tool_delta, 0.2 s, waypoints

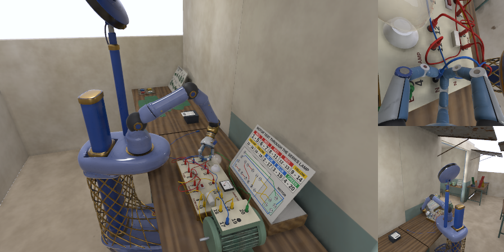R 89 836 1086, -34 70 -63, -94 -18 30, 8, tips 0 -14 133, 10 7 132, -3 9 130. Base. Camera 909, 0 48 88, 100 -1 0

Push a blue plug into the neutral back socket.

R496500498514480504492t500509495i493494496m499492497 B500500500
